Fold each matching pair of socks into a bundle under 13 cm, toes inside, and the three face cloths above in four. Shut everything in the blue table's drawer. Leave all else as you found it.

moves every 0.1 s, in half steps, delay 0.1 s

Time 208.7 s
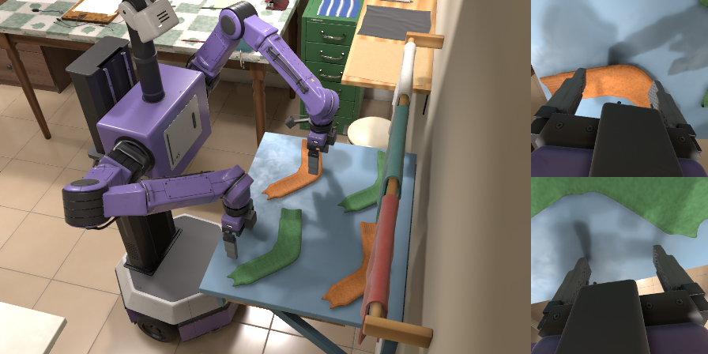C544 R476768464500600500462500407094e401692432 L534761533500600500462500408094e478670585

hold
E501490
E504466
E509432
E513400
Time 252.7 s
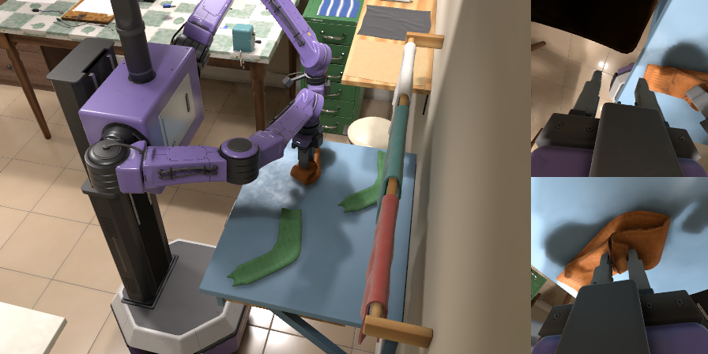C544 R525766539500600500442500419026e480698468 L535753581503600500494500400051e480646619

R510492520
R510492520
R509494516
R503496512
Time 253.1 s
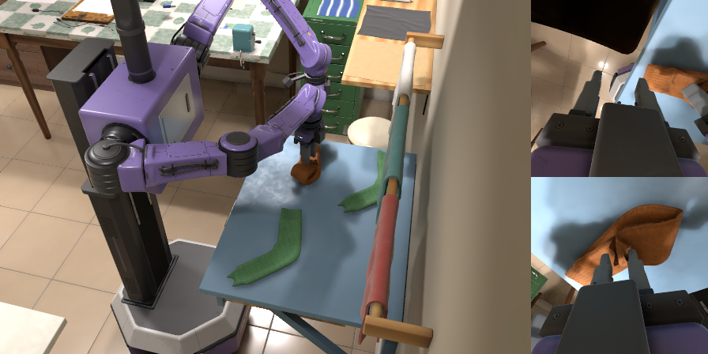C544 R527765542500600500442500419026e479698474 L535753581503600500494500400051e480646619

hold
hold
hold
R501486498
R501472498
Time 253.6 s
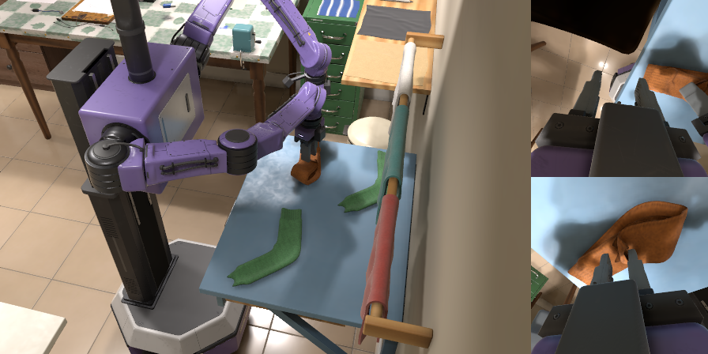C544 R527764543500600500442500419026e478698476 L535753581503600500494500400051e480646619

R503458497
R501456498
R501456496e503482495
R500462494e501488489
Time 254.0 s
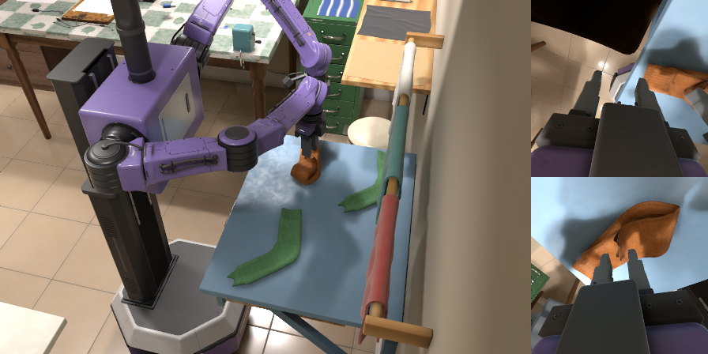C544 R527758543500600500442500419026e479694475 L535753581503600500494500400051e480646619

R502470485500502500500
R501478473500504500504
R498482457500506500500
R496482441500508500504 L499500498
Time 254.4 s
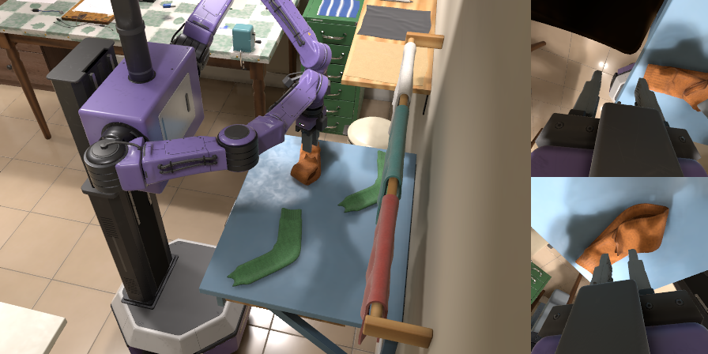C544 R528752540501600500441500419030e479692472 L535753581503600499494500400051e480646619

R495484424498512499500e503484420 L498502492
R493486415498514499505e501486416 L494504487
R492488405498516499500e495484408 L491506476499502502500
R491486401498516499505e491482409 L488508466499504502503
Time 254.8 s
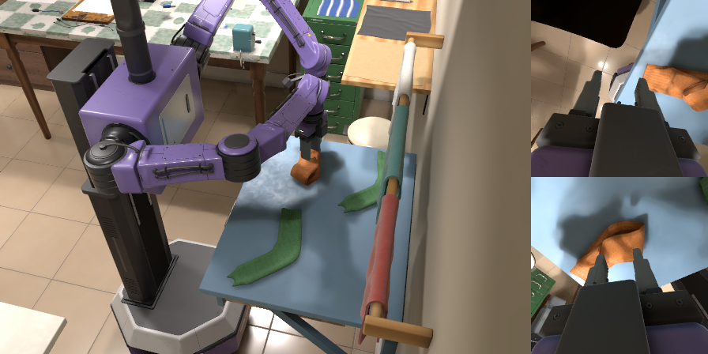C544 R527750528502600499436500423039e480689458 L535754580503600499494500400051e480646619

R490490397498516499500e485484409 L486514456497504503500
R490490399498516499504e480484414 L485514452497504503500
R492492405498516499500e479486425 L484514450497504503500
R493492415498514501500e477488434 L485512452497504503500
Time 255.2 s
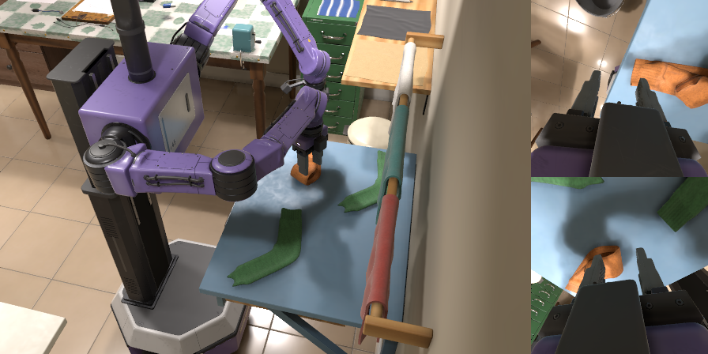C544 R525747511503600498429501430048e478686441 L532756573502600498491498400054e483646615

R492494427496512501500e479490446 L488512458499504502500
R494494441498510501500e482492457 L489510468499504502500
R496496464498506501500 L495506481
R500498484498502501503
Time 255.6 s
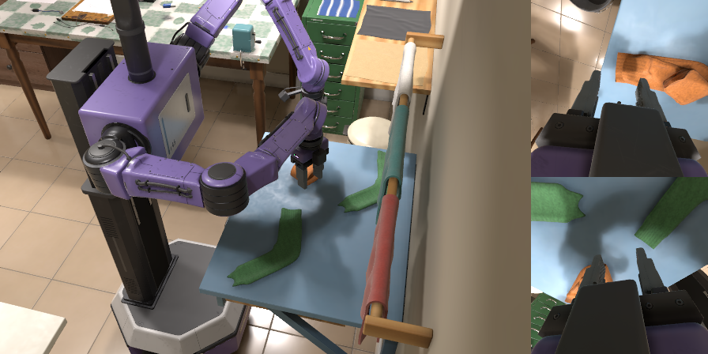C544 R524746497504600496423501436048e474684431 L530758565500600497489497401054e487646611

hold
hold
hold
hold
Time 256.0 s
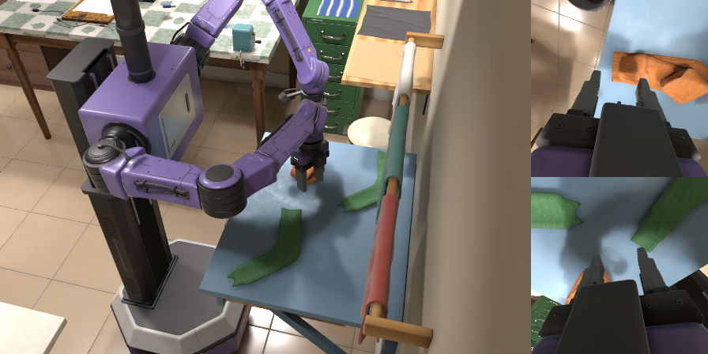C544 R524746495503600496423500436051e473683429 L530758564500600497488497401054e487646610

R507502490500502500497 L499510496500500500497
R517504481500502500495 L499522496498498501500
R529506471500504500500 L498534494
R534506466500504500497e498512494 L498536494498498501496e520518490
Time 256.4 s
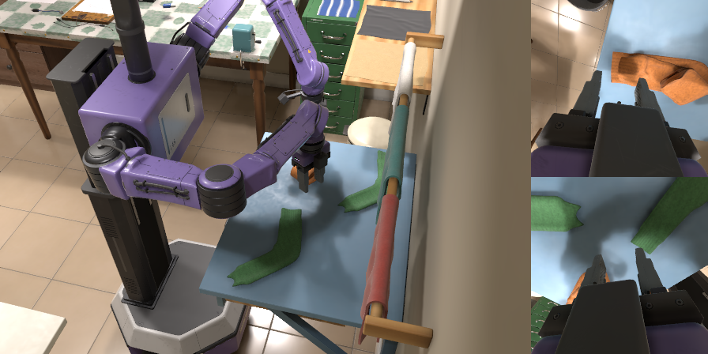C544 R525746493503600495422500437046e473684429 L530760564499600496489496401051e488647610

R537506463499504498500e498514494 L496536495500498500500e520516490
R537506461499504498500e498512494 L498532494
R535506463e499510496 L499528496
R534506466498504499497e500508500 L499522498
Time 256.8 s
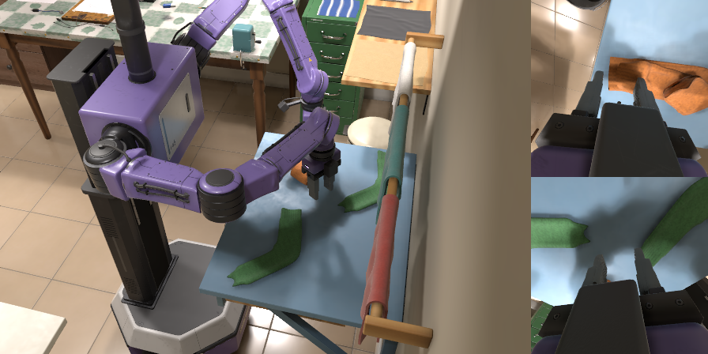C544 R532747487504600495421500439043e473685428 L529766563499600496490496401047e492650608

R531504469 L500518500
R524504475 L500514500
R514502484
hold
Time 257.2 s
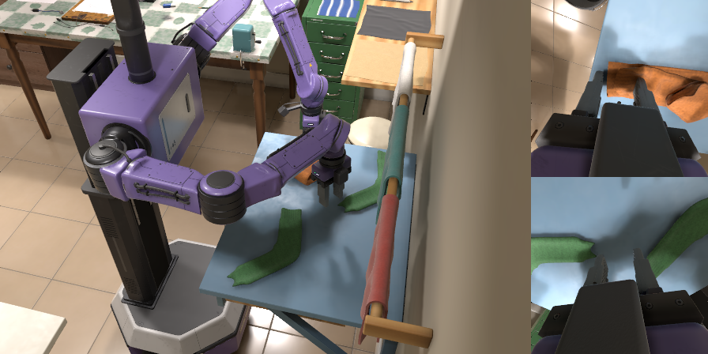C544 R537748481504600494420500440040e473687428 L529770563499600496490496401047e494651607

hold
R502500499500502500500
R501500502
hold
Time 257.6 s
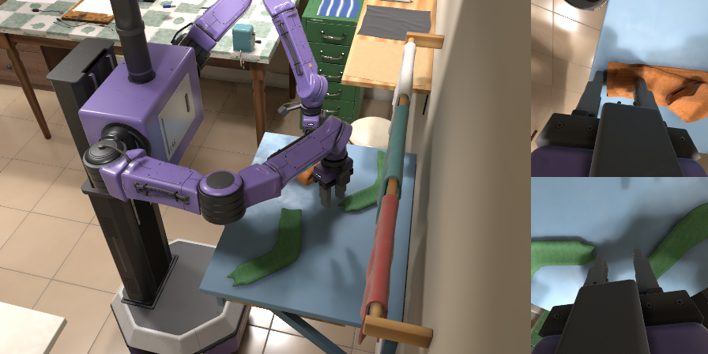C544 R538748480504600494420500440040e473687428 L529770563499600495490495401047e494651607

L500506500500500500493
L499506498
L499506496502500499494
L498504494
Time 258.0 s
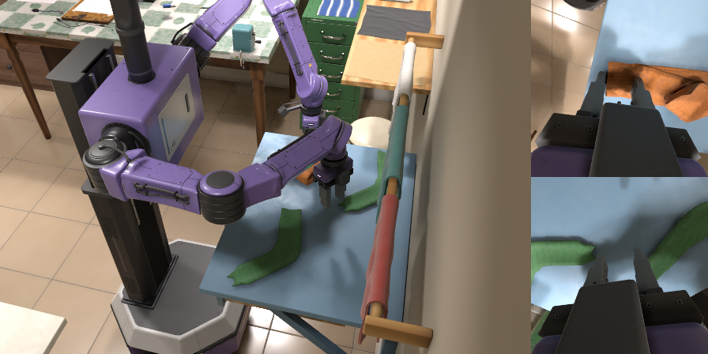C544 R538748480504600494419500441040e473687428 L529770563500600495490495401040e494652607

L498504494504500501493
L500504492
L500506492504500501493
L500506492
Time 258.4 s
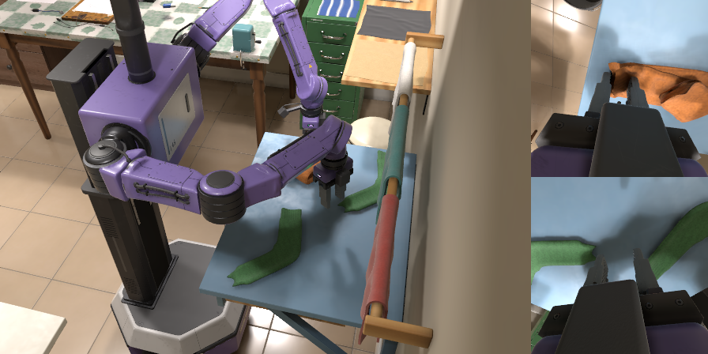C544 R538748481504600494419500441040e473687428 L529770561500600496490496401027e495651605

L498504492504500499493
L498506492
L498506492502500499495
L500506492502500501500
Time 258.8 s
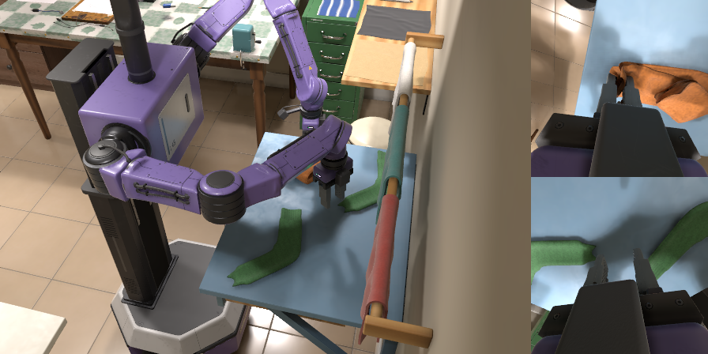C544 R538748481504600494419500441040e473687428 L529770560500600498490498400013e495650602

L500506492502500501492
L500504492
L500504492502500499500
L498504494
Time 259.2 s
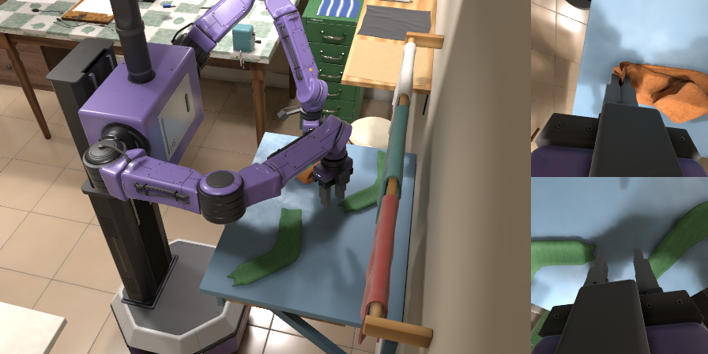C544 R538748481504600494419500441040e473687428 L529770558500600499490499400005e496650600

hold
hold
hold
hold
L499494496
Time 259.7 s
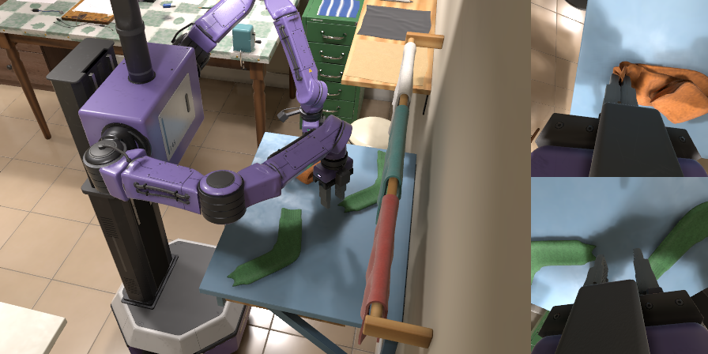C544 R538748481504600494419500441040e473687428 L529770558500600500490500400005e496649599

L498484494500502500500
L498472492
L498464492500504500500
L497462490500504500500
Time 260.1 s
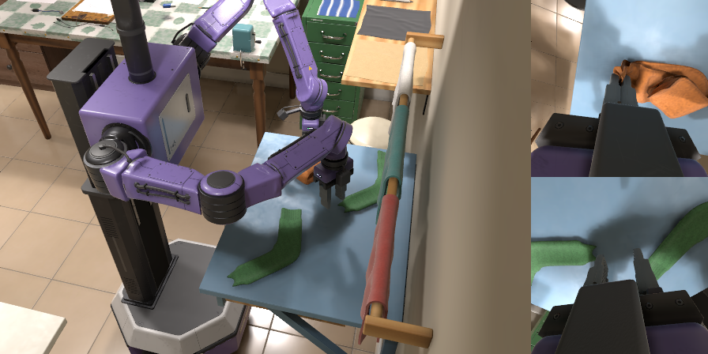C544 R538748481504600494419500441040e473687428 L529766557500600500489500401005e495648599

L497464488501506502500
L497466482501506502500e490490507
L496470478501508502500e492492502
L494470471500508500500e495490495
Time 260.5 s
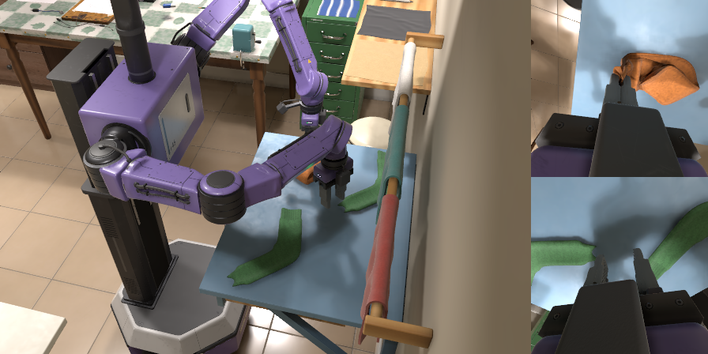C544 R538748481504600494419500441040e473687428 L528760554500600500486500401005e492645601

L490472465500512500500e495490489
L490478463500512500500e498492486
L489486461500514500500e503496482
L490492463500514500500e507498479
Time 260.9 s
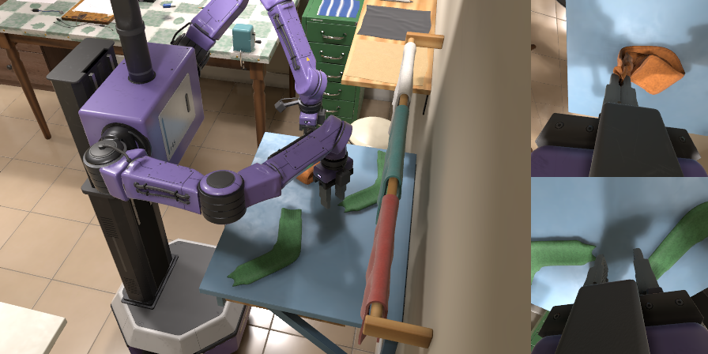C544 R538748481504600494419500441040e473687428 L527755548500600500479500402005e491644599

L490498463500514500500e511502478
L489502461500516500500
L489506461500516500500
L490508463500516500500
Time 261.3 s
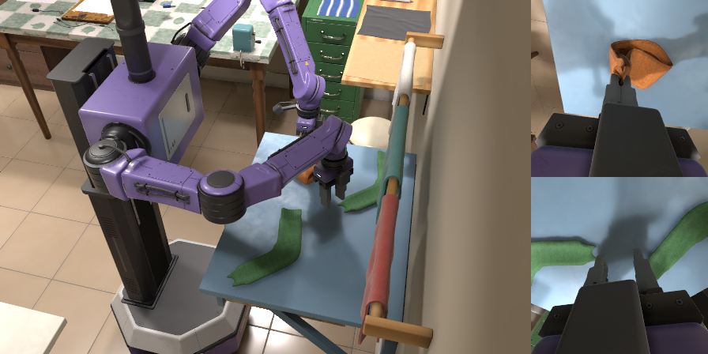C544 R538748481504600494419500441040e473687428 L525755541500600500470500405005e492644595

L491510467500514500500
L491514469500512500500
L492520471498510501500
L491526474498510501500
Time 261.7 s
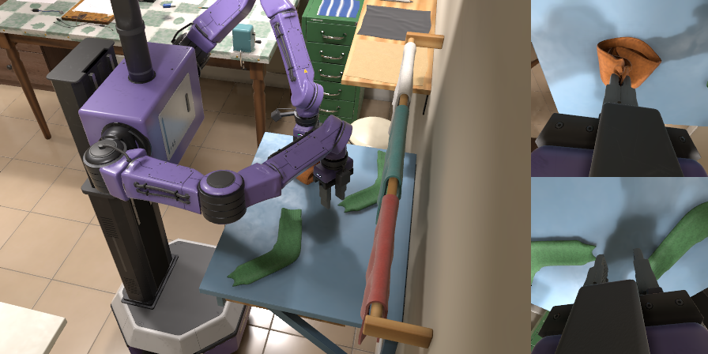C544 R538748481504600494419500441040e473687428 L523757535500600500463500407005e495644590

L491532476500508500500
L492530479499508498500
L493526483499506498500e514516482
L495516489e509512493
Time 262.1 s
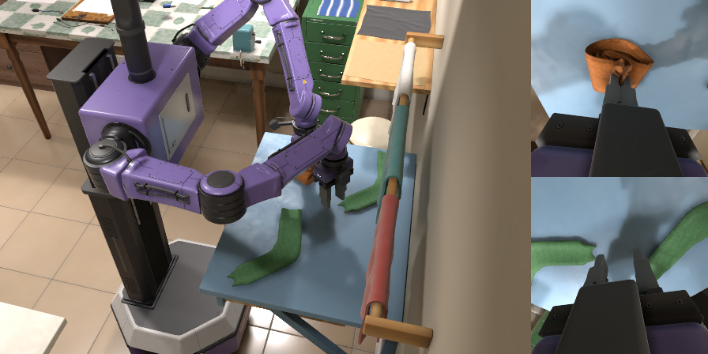C544 R538748481504600494419500441040e473687428 L522762531500600500458500409005e498647585

Le506508498
hold
L500500500
hold
hold
